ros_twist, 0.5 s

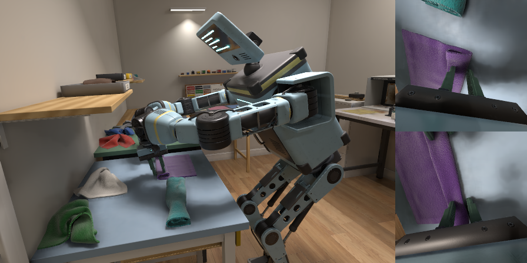R 581 -83 782, -16 22 -96, 99 -1 -17, 28. L 575 67 781, -17 -11 -98, 98 0 -17, 28. Base. Camera 566 949 1162, -17 -95 -25, -98 19 -5

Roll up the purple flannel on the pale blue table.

right_twist: {linear: {x: -0.007, y: 0.000, z: 0.001}, angular: {x: 0.00, y: 0.00, z: 0.00}}
right_gripper: {position: 0.009}
left_twist: {linear: {x: -0.008, y: 0.000, z: 0.000}, angular: {x: 0.00, y: 0.00, z: 0.00}}
left_gripper: {position: 0.010}
cmd_vel: {linear: {x: 0.000, y: 0.000}, angular: {z: 0.000}}
